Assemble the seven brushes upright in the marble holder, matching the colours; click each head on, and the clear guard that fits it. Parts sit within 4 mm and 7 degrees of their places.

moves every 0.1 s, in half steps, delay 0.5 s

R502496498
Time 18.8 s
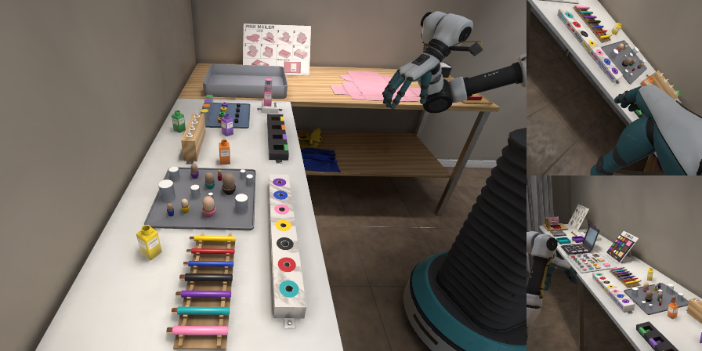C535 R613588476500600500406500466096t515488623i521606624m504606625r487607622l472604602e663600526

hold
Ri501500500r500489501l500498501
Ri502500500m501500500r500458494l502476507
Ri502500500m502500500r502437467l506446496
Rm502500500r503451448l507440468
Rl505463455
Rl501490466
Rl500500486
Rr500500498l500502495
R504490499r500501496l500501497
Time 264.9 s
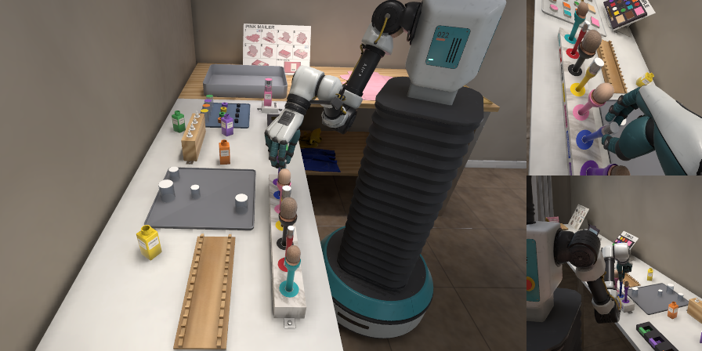C535 R518616432498600498440498420020t515530624i524564626m507565626r490541561l479539556e571614504

hold
R502496500t500505500i500494500m500494500
hold
Rt500505500i500494500m500494500l501500500
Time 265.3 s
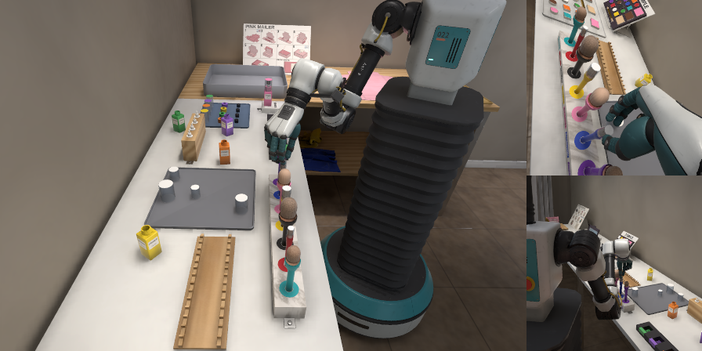C535 R518612432499600500440499420020t515530624i523564626m507565626r490540566l478539559e569613502

Rt500505500i500494500m500494500
Rt500504500i500494500m500494500
Rt500505500i500493499m500493499
Rt500505500
Rt500505498m499496498
Rt501512495i499496498m499493496r500500497l500500498
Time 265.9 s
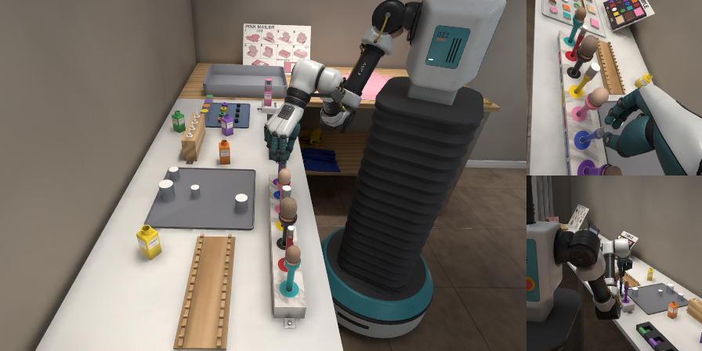C535 R518612432500600500440499420008t515535624i524558626m507558626r490540566l479539560e569613502

Rt502518492i498494497m499490494
Rt502519492i498494497r500500497l501500497
R502504502t501516494i498495498m499491495r500500497
R502512502t501513495i498496498m499492495r500500497l501500498
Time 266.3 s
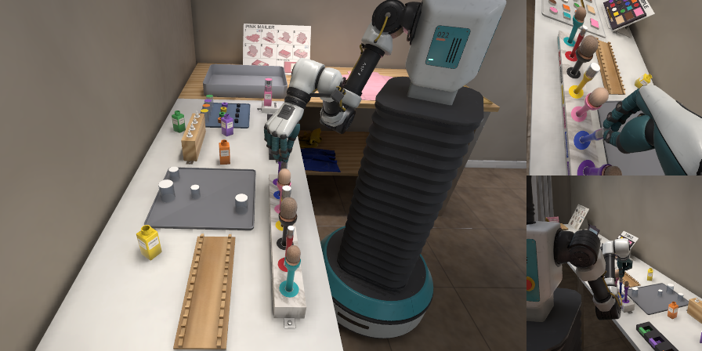C535 R518612432499600500440499420000t515537625i524550625m507554627r490540566l479539560e569612502

R504520503500500498500t501514495i498495498m498491496r500500497l500500498
R504526503t501516494i499494497m499491495r500500497l500500498
R504532503t501518493i499493497m499490495l500500498
R502538502t501519492i498493497r500501497l500501498
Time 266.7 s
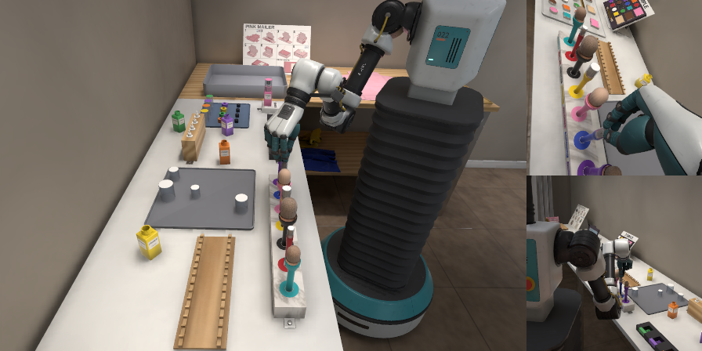C535 R518612432499600500440499420000t516538624i524551625m507555626r490540563l479539557e569613502

R502540502t501520493l500501498
R502542502
R502544500
R502542500r499501499l500501499
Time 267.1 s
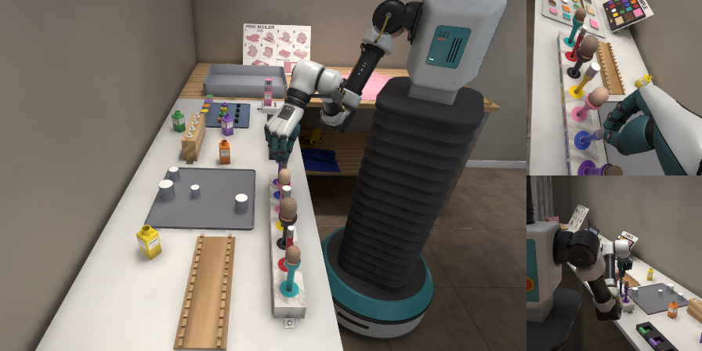C535 R518613432499600498440498420000t516537624i524550624m507554625r490540559l479539554e569613504

R502532500
R502520500
R500510498r500502499
R502502498
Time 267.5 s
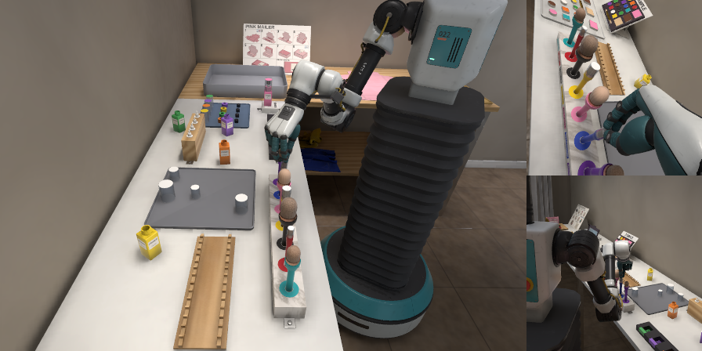C535 R518613432498600497440497420000t515537624i523550624m506554625r490541557l479540552e569613504

R504496501
R506490501502500500500
R504490499
Rt501513495i499495498m499493496
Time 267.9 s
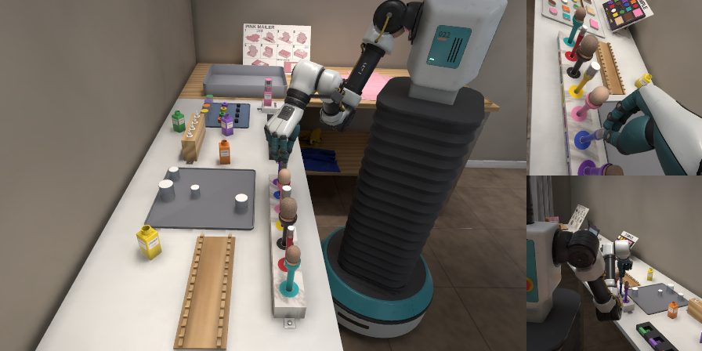C535 R518613432499600498440498420000t515537625i523550624m506554625r490541556l478541551e568613503

hold
hold
R502498500t500510496i499497499m500495497r500500501
R504500501t500499499i501507501m501505500r500500503l500499501
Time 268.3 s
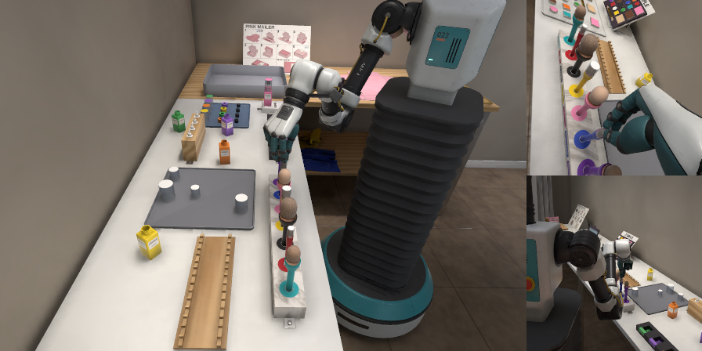C535 R518612432500600500440500420000t516538625i523551625m506554626r490543556l478541551e568612502

R504498501t499487500i502518501m501514500r500498507l501498506
R502492500t499482501i501516501m500518501r500497508l500498505
R492478501i499514500r500498506l500499503
R476470500502500500500m500507500r500499503l500500502
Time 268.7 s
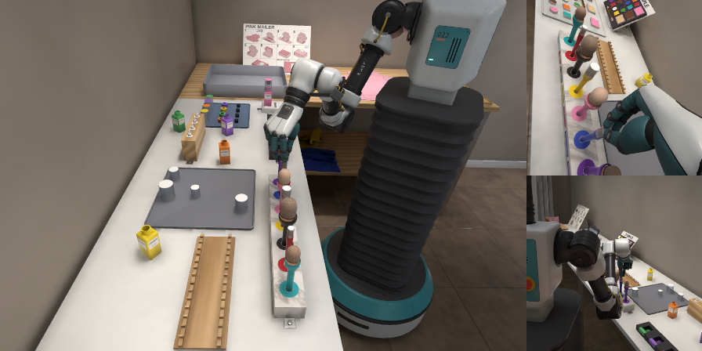C535 R518612432500600500440500420000t516538624i524551625m506554625r490543556l478541551e568612502

R444484497r500500502
R415506499504500501500l501500502
R398524502504500501500
R396532504l500500502
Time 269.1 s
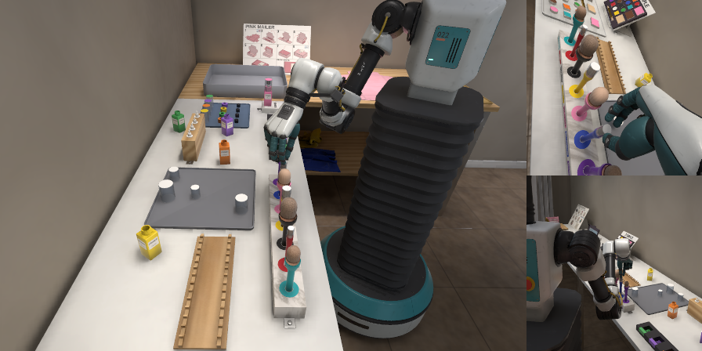C535 R518611432500600500440500420028t515525624i525568626m506569626r490540563l478539556e567612502

R395538508502498500500
R395540509l500500501
R397544514
R398546516498500502500
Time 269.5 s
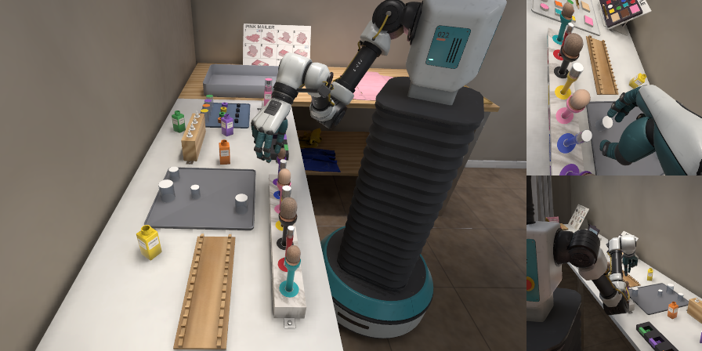C535 R504610432500600503440502420037t515521625i524573626m506573625r490540566l479539558e555605503

R400548520496500501500
R405548523496502501500
R419552523495502503500
R438550518495502503500
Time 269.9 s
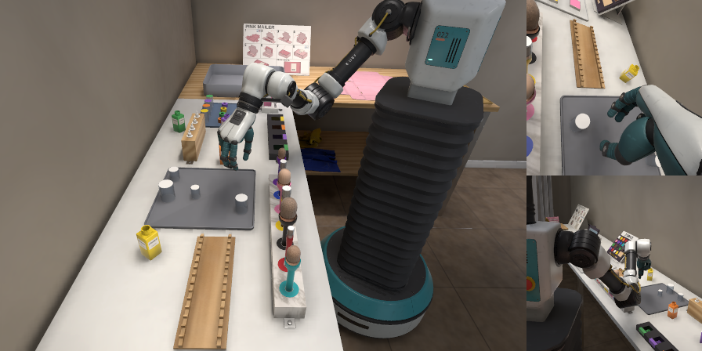C535 R482619433501600504441504420037t515521625i524573626m506573625r490540566l478539560e546598504

R463544514
R485536508
R498522502
hold
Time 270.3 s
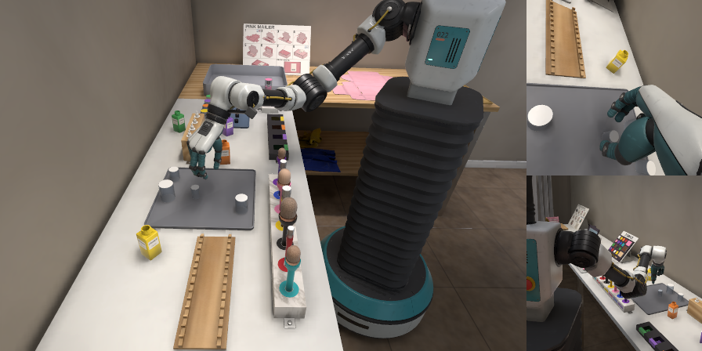C535 R461629437502600502440503420037t515521625i524573626m506573625r490540566l478539560e539589500

R504496501
R506496503500500502500
R504496503
hold
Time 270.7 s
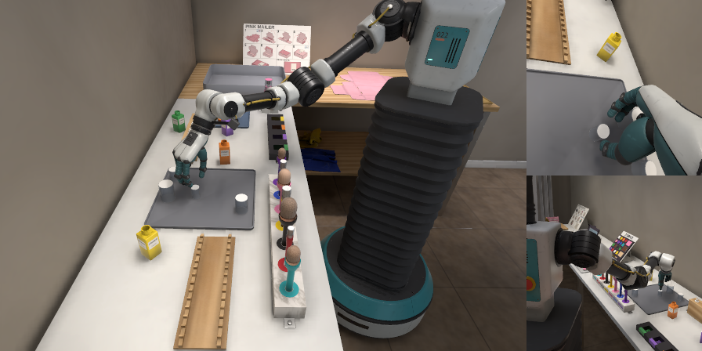C535 R454639439501600500440501420037t515521625i524573626m506573625r490540566l478539560e538585496

R504504501
R504520501
R504528501
R504526501
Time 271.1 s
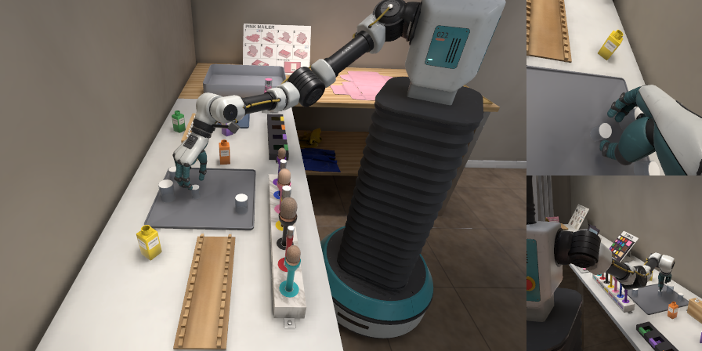C535 R454639439500600500440500420037t515521625i524573626m506573625r490540566l478539560e538586496

R506518501
hold
hold
hold
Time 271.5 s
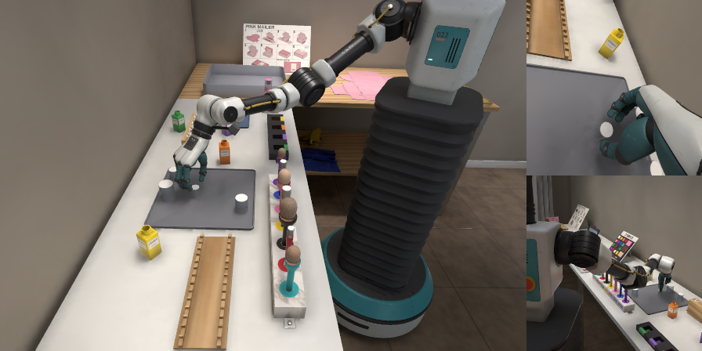C535 R454642439500600500440500420037t515521625i524573626m506573625r490540566l478539560e538585495

hold
hold
R504494503
hold
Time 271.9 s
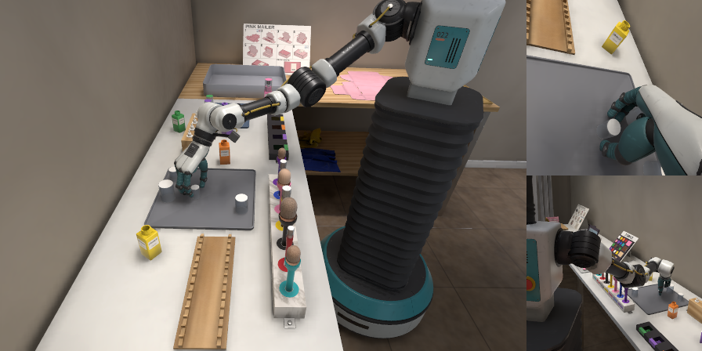C535 R454646439500600500440500420037t515521625i524573626m506573625r490540566l478539560e538584493

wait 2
Rt500506500i500493500m500495500
hold
Rt500505500i500493500m500495500
Rt500505500i500493500m500495500
Rt500505500i500493500m500495500
Rt500500499i500498499m500495500
Rm500495500
Rt501506499i499494499m500499500
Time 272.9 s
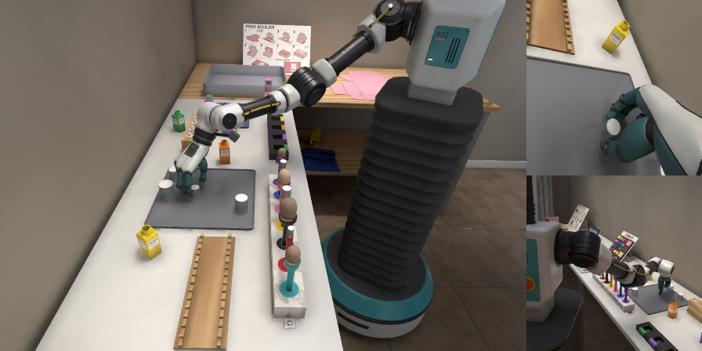C535 R454646439500600500440500420027t515526625i524567626m506569625r490540566l478539560e538585494

Rt501513498i499492499m500498499r500500498l500500498
Rt501515497i499492498m500497498r500500497l501500497
R506488503r500500497
R504476503t502513497i499492498m500495498r500500497l501501497
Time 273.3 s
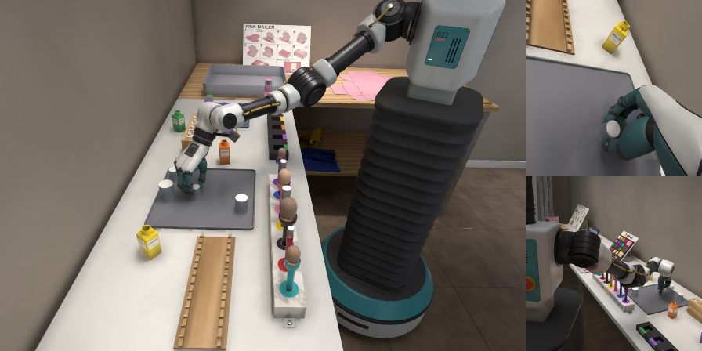C535 R454646439500600500440500420022t514526625i524563626m506563626r490540566l478539560e538585494

R508462501i499492498r500500497
R514450498r500500497l500500498
R531444499i498491497m499495498r500500497l500500498
R546440501502502498500t503514497l500500498
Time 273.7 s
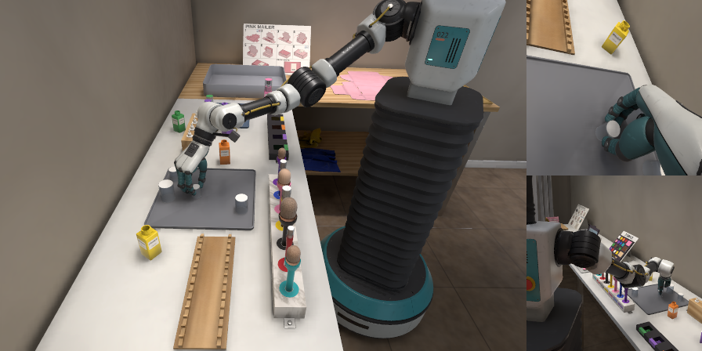C535 R454646439500600500440500420020t514528625i524562626m507563625r490540564l479539557e538585494

R562440502t503514496r500501497l500501498
R575436500502504498500t503516496i498491497m500495498l500501498
R585436501502504500500t503517495i498490497m500494497
R590436504502506500500r500501499l500501499
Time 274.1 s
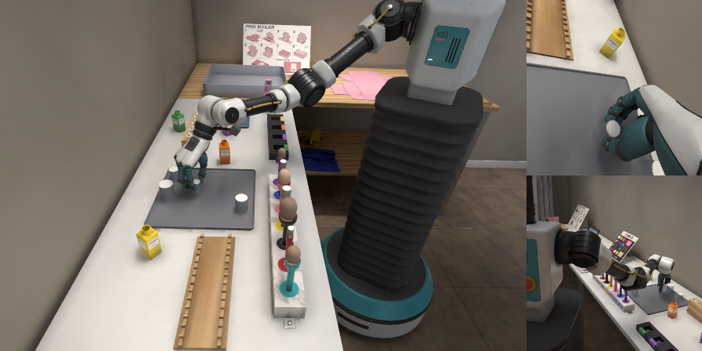C535 R455638439500600500440500420020t514528625i525562626m507563625r490540560l479540555e539589499

R594438509502506500500
R595440511502506500500m500494498r499501499
R595442513500506500500
R597442514
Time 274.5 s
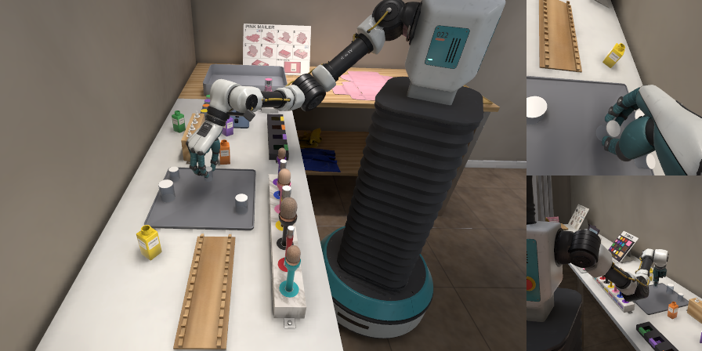C535 R468626439500600502438502422019t514528625i524562626m506563625r490541557l478541552e543596509

R599444516498504500500r500502499
R600448520498506500500
R596458521496506499500
R584472522496504499500
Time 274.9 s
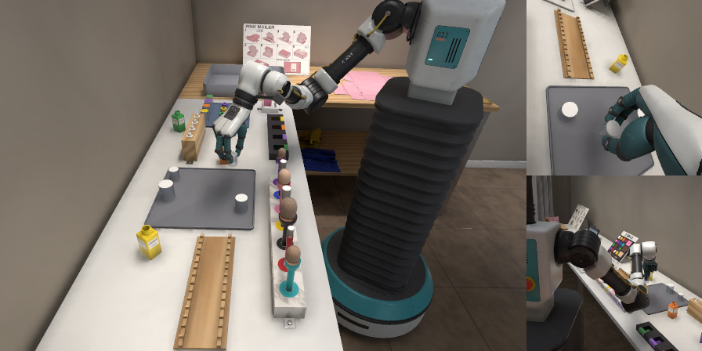C535 R487614441499600503435501424019t514528625i524562626m506563625r490542556l478542551e547601517

R564492516496504499500
R539512510
R518520503
hold
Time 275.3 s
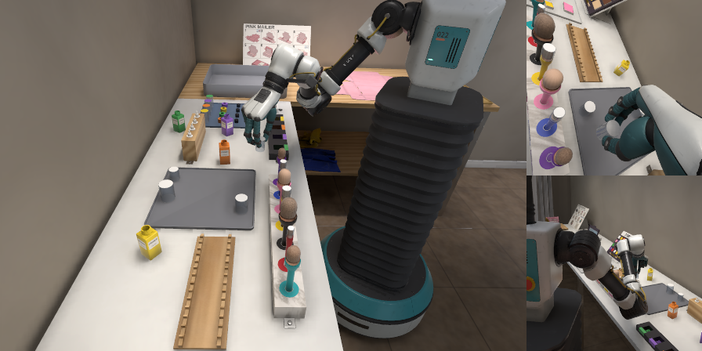C535 R507604445498600501432499427019t514529624i524562626m506563625r490543556l478542551e552605520

hold
hold
hold
hold
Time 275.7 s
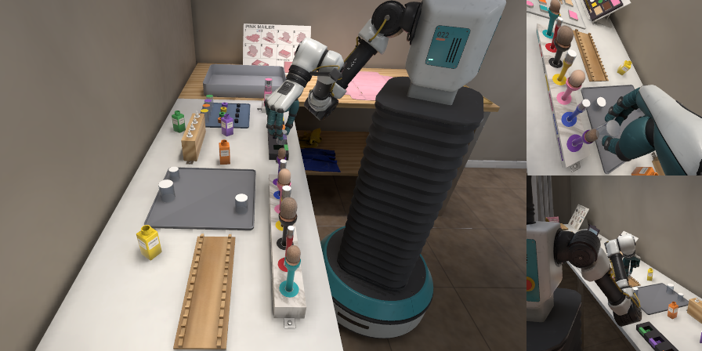C535 R518603448498600498430497429019t514529624i524562626m506563625r490543556l478542551e558609521

R504498499
R503498496
R503498496
hold
hold
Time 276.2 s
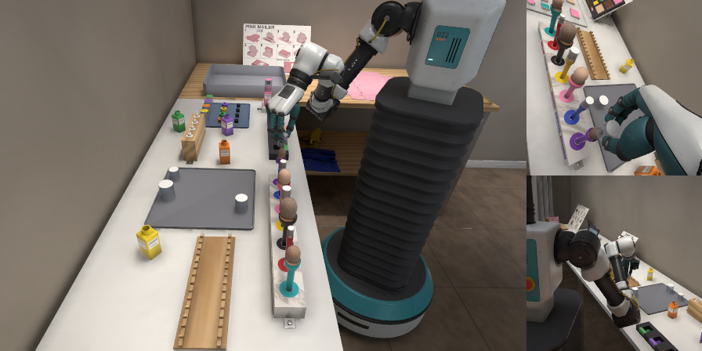C535 R518605448498600498430498429019t514529624i524562626m506563625r490543556l478542551e559610522

R503508496498500498500
R501518496497500495500
R501526496
R502526498
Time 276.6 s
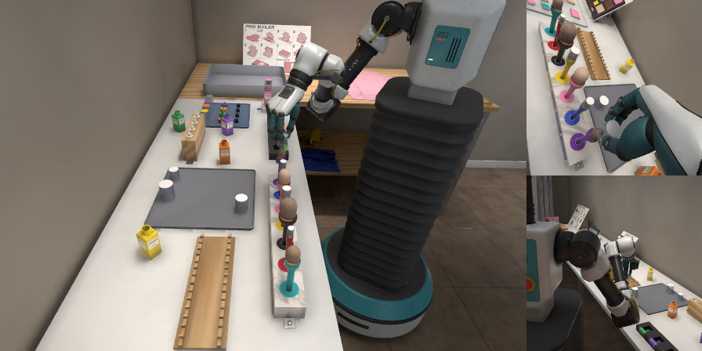C535 R518605448498600498430498429019t514529624i524562626m506563625r490543556l478542551e560610521

R504522499
R504518499
R502514498
R502512500
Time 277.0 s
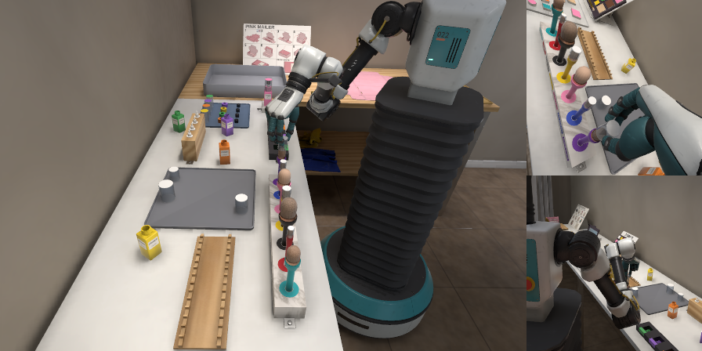C535 R518609448501600497430498429019t514529624i524562626m506563625r490543556l478542551e560610524

R502508500
hold
R502500498
hold
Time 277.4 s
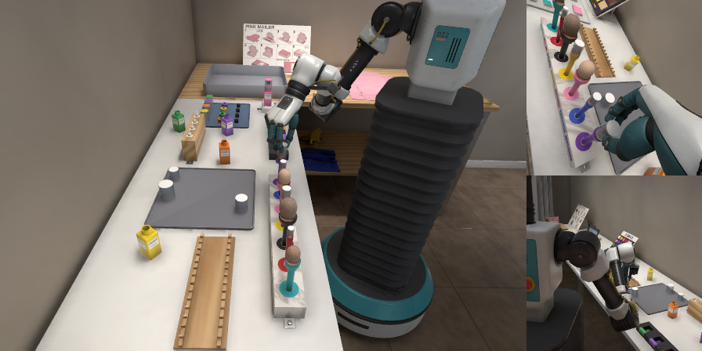C535 R518613447501600497430498429019t514529624i524562626m506563625r490543556l478542551e563612525

hold
hold
Rt502508498i499494498m500497499
Rt500499500i500499500m500499500
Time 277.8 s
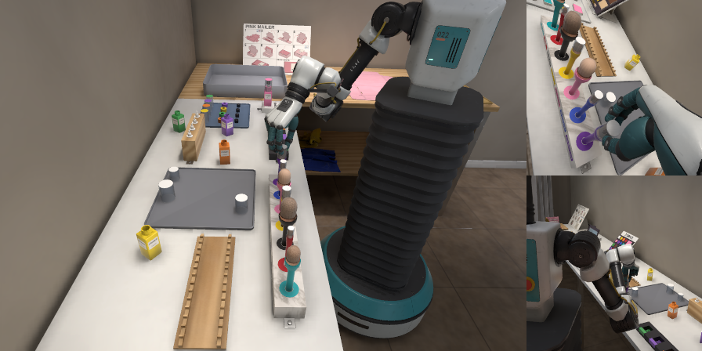C535 R518614447500600497430498429019t514529624i524562626m506563625r490543556l478542551e563612526

Rt500498500i500502500m500502500
Rt500497500i500505500m500505500
Rt500497500i500505500m500505500
Ri500504500m500503500
Rt501500500i499503499r500499502l500500503
Rr500498506l500499504
R502486500502500500500t501501500i500500499r500498504l501497504
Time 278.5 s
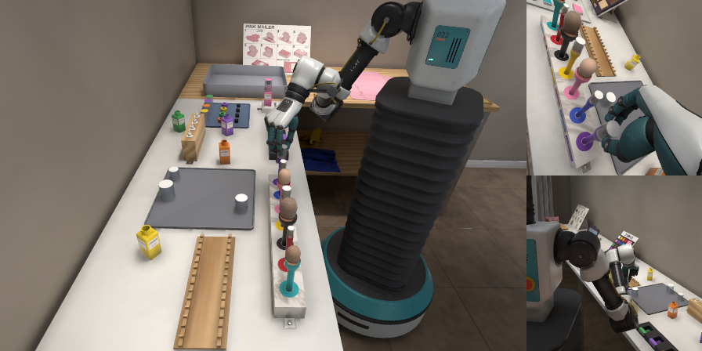C535 R518614447501600497430498429025t514526625i524565626m506565625r490543556l478542551e563612525

R502470500506500501500t500501500r500498506l501498504
R502468498r500499505l500500503
R505480497l500500503
R504492499502500500500r500500502
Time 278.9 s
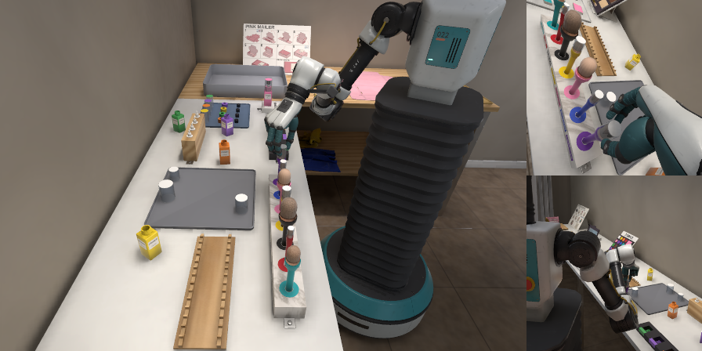C535 R518615447501600497430498429030t515524625i524569626m507568625r490543557l478542553e563612525

hold
Rr500500501l501500501
hold
hold
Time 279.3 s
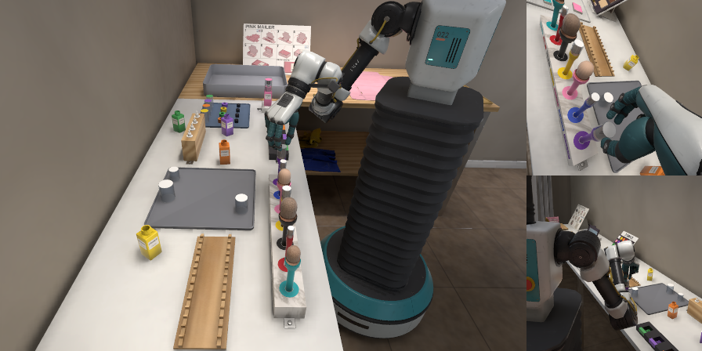C535 R518610448500600500430500429029t515525625i524569625m507568625r490540564l478540558e562612522

Rt500511500i500489500m500489500
hold
Rt500504499i499499500m500499500
Rt501508497i499500499m499498498r500500498l500500499
Rt501508497i499498499m499496498r500500497l500500497
Rt501508498i499495499r500500497
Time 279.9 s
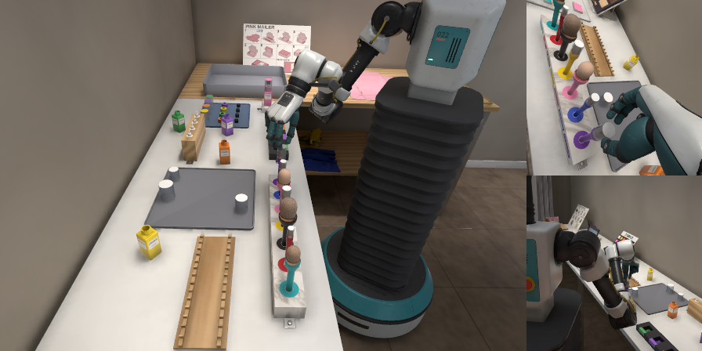C535 R518610448500600500430500429029t515525625i524569625m507568625r490540566l479539560e562612521

R502502500t501509498m500494498r500500497l500500497
R502514500t501510498i500497500m500494498r500500497
R502524500t501511497i500496499m500493498r500500497l501501498
R502532500500500498500t501512496m500493497r500500497l501501498
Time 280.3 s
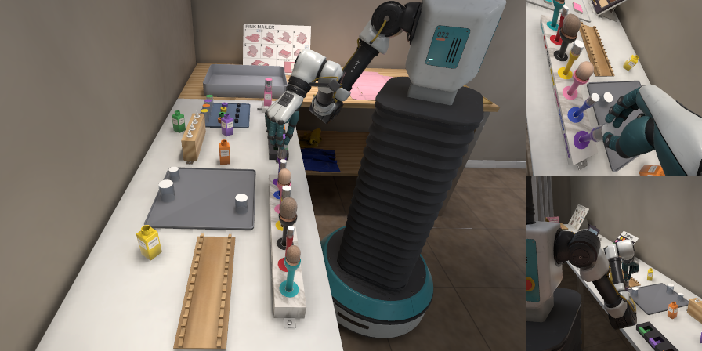C535 R518610448500600500430500429012t515535623i523561625m506562625r490540565l479539559e562612521

R502538502t501513495i499496498m500492497l500501498
R502540502t501514495i499495498r500501498l500501498
R500542500t501515495m500491497
R500542500t502517494i499494498r500501498l500501498
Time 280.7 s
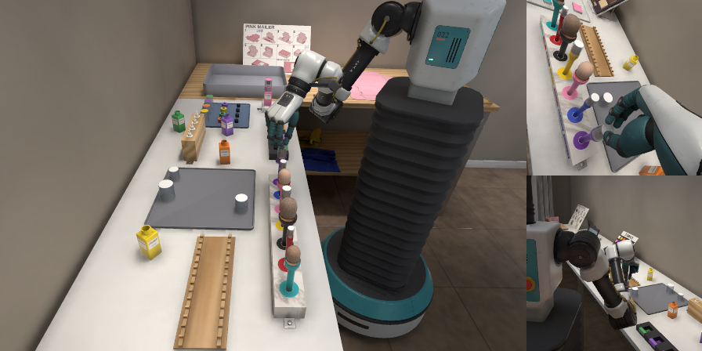C535 R518610448499600499430499429010t515536624i523559625m506562625r490540561l479539555e562612522

R500536500m500490496
R502524500
R502514500r499501499
R502506500
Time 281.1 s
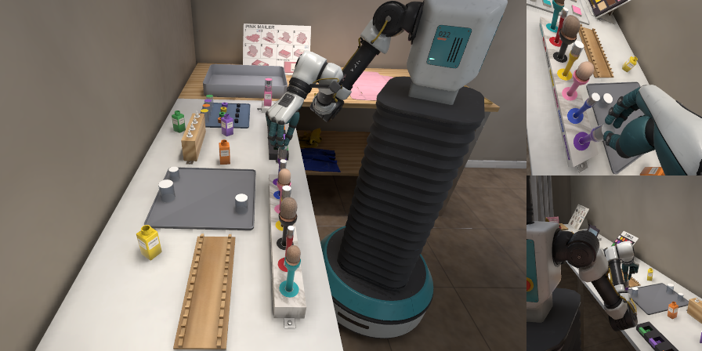C535 R518611448498600498430497429010t515535624i524559624m506561625r490540559l479541553e562612523

R502500498
R504492499
R504490499
hold
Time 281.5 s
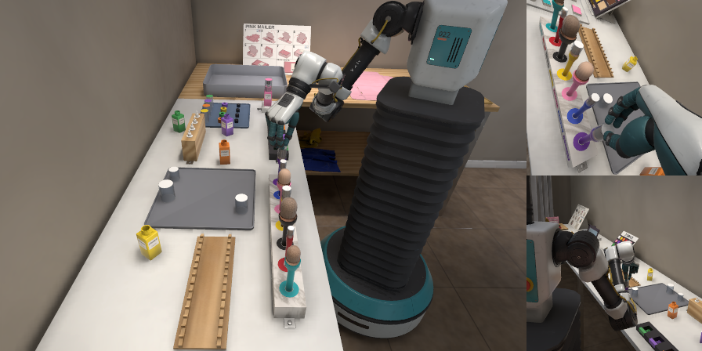C535 R518611448499600498430498429010t515536624i524559624m506562625r490541557l478542551e562612523

hold
hold
R502498498m499490496r500501500
R502500498t501508497i499500500m499496498r500500501l500499501
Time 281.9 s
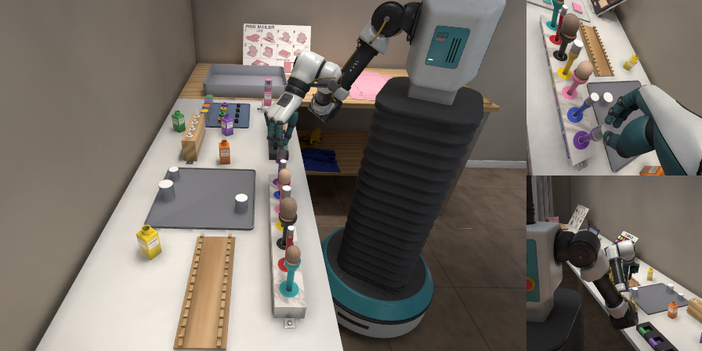C535 R518610448500600500430500429010t515536624i524559624m507562625r490542556l478542551e561611522

Rt500492500i500510501m500508499r500499503l501497503
R502494498t500481501i501516501m500515500r500498508l501498507
R499480496500498500500t499479502i500517501m500516501r500499505
R490466488502494500500i500510500m500509500l500500504
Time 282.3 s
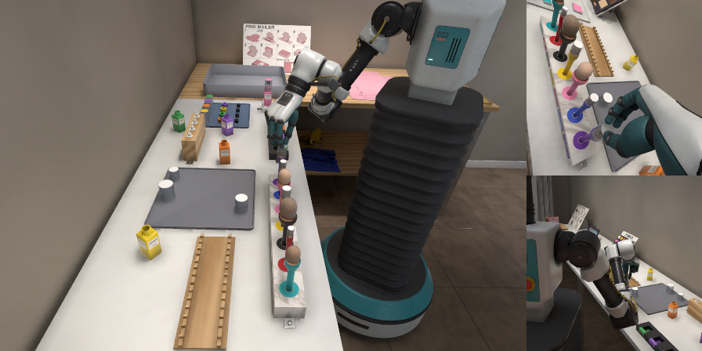C535 R518610448500600500430500429010t515536624i524559624m506562625r490542556l478542551e561611522

R466472470502486500500t500495500m500503500r500500502
R447488453504476499500l500500502
R434514443504468499500r500500502
R433534441502466498500r500500502
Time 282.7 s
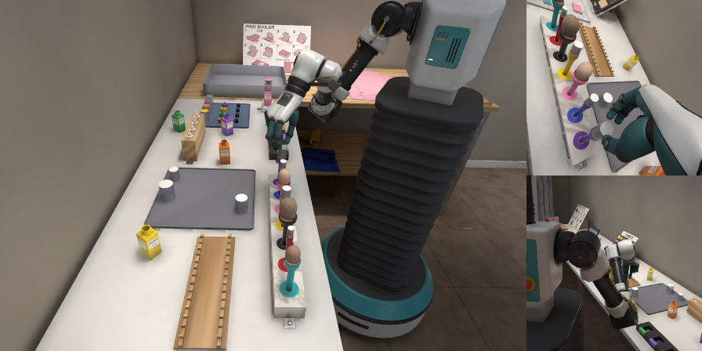C535 R518609447501600500430500428039t515521625i524574626m506575625r490540563l479539557e560611521

R440554448500466500500
R445566453498466502500
R452574460496470501500
R457578465494472501500
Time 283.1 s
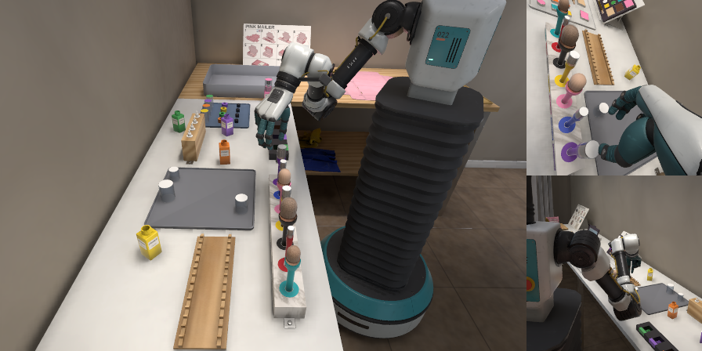C535 R508607439501600503442503418047t515516625i524578625m506578625r490540565l478539560e553605513

R466574472493478503500
R477564480495484503500
R488552488498490502500
R497538495
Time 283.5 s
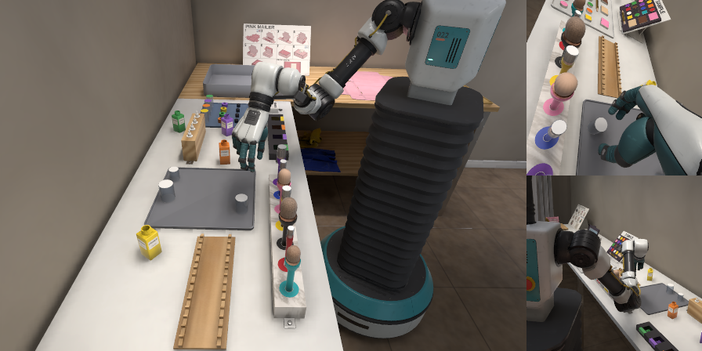C535 R496620429501600503463503407047t515516625i524578625m506578625r490540566l478539560e550602506

R502518498
R504504501
hold
hold
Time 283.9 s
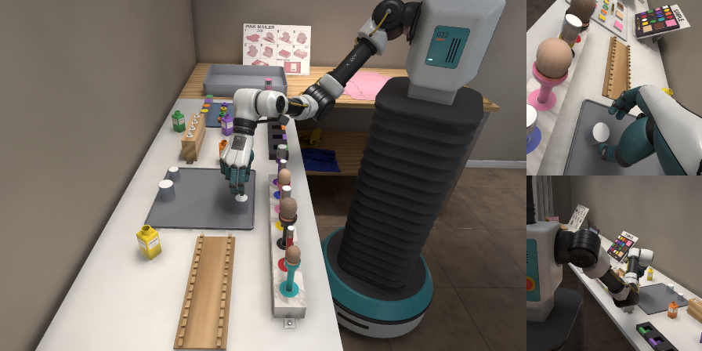C535 R490634424501600501475501403047t515516625i524578625m506578625r490540566l478539560e550601502

hold
hold
R502496502
hold
hold
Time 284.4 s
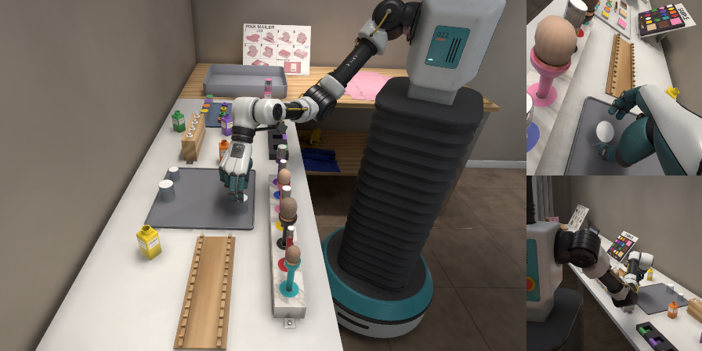C535 R489636424501600500475500403047t515516625i524578625m506578625r490540566l478539560e551601502

hold
R504510503500500502500
R504526503
R504536503
R502532500
R502526500
R502518500
R504508501
R504500501
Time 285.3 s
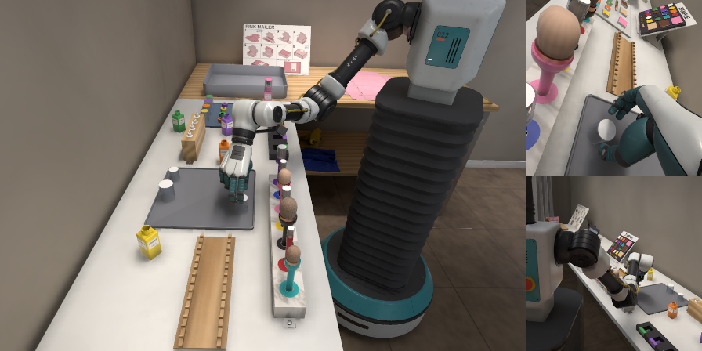C535 R489640424500600500475500403047t515516625i524578625m506578625r490540566l478539560e552602502

hold
hold
Rt500505500i500495500m500495500
hold
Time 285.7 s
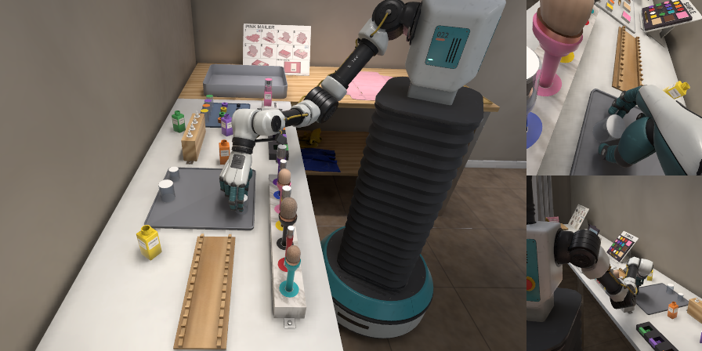C535 R489646424500600500475500403047t515516625i524578625m506578625r490540566l478539560e553603502

Rt500505500i500495500m500495500
Rt500504500i500495500m500495500
Rt500504500i500495500m500495500
Rt500504500i500495500m500495500
Rt500502500i500499500m500499500
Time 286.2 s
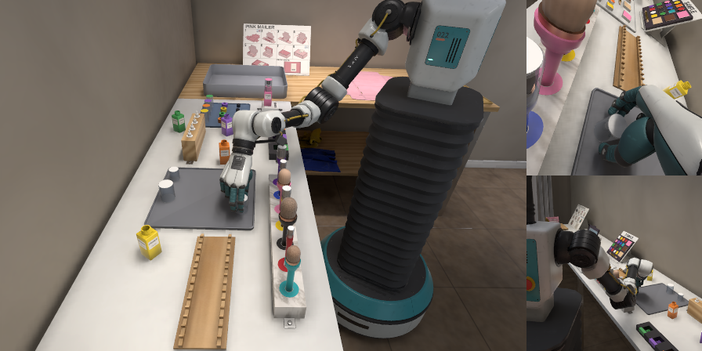C535 R489646424500600500475500403040t515519625i524574625m506574625r490540566l478539560e553603502

Rt500507498i499498499m500498498r500500499l501500499
Rt501513497i499496499m500495498r500500497l501500497
Rt501515496i499493498m500493497
R502490500m500493498r500500497l501500497
